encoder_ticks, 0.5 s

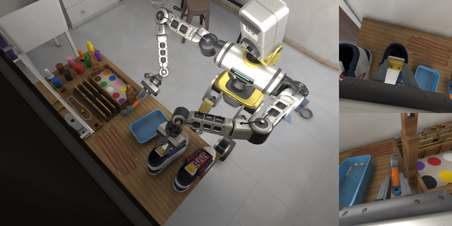R joints 62 96 -113 128 -31 -45 118, 376 -412 828, 86 -14 -49, -16 -99 1, 21. L joints 99 -5 -99 63 78 -73 65, 564 -93 962, 45 -5 -89, -11 -99 0, 35. Torso joints 372. Base. Camera 820 93 1859, -41 -27 -87, -62 78 5
2751,3141,759,3506,1690,1534,3391,21,3169,1987,925,2764,2933,1217,2789,35,372,0,0,2048

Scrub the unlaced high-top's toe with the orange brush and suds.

2718,3156,1122,3595,2421,1491,2752,0,3164,1987,928,2763,2926,1215,2790,0,374,0,0,2048
